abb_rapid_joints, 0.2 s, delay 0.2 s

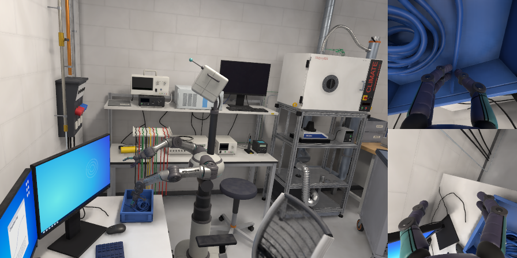R joints 122 -16 30 47 104 50 47, 547 -31 1030, 79 -25 -56, -61 -40 -69, 70, tips 0 -41 96, 8 40 97, -8 40 97. L joints 93 4 33 39 -42 -42 -97, 514 130 796, 32 -6 -94, 46 88 10, 3, tips 0 8 98, 8 -6 98, -8 -6 99. Torso joints 277. Camera 500 1701 1756, -21 -94 -26, -98 20 8
T_ROB_R: MoveAbsJ [121.6,-16.2,30.1,47.4,103.7,50.3,46.8], vmax, fine, tool0;
T_ROB_R: g_MoveTo 69.7;
T_ROB_R: Set_thumb [0.0,-41.1,96.0];
T_ROB_R: Set_index [7.6,39.7,97.0];
T_ROB_R: Set_middle [-7.6,40.2,97.3];
T_ROB_L: MoveAbsJ [92.7,4.4,32.7,38.6,-42.5,-41.9,-97.3], vmax, fine, tool0;
T_ROB_L: g_MoveTo 2.8;
T_ROB_L: Set_thumb [0.0,8.4,98.2];
T_ROB_L: Set_index [7.6,-5.6,98.5];
T_ROB_L: Set_middle [-7.6,-5.8,98.8];
Set_torso [276.7];

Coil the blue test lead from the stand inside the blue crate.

T_ROB_R: g_MoveTo 70.2;
T_ROB_R: Set_thumb [0.0,-41.5,96.5];
T_ROB_R: Set_index [7.6,40.0,97.0];
T_ROB_R: Set_middle [-7.6,39.9,97.5];
T_ROB_L: MoveAbsJ [96.2,5.4,27.2,44.6,-40.7,-41.5,-79.1], vmax, fine, tool0;
T_ROB_L: g_MoveTo 0.0;
T_ROB_L: Set_thumb [0.0,-15.1,84.3];
T_ROB_L: Set_index [7.6,11.6,88.8];
T_ROB_L: Set_middle [-7.6,12.0,89.7];
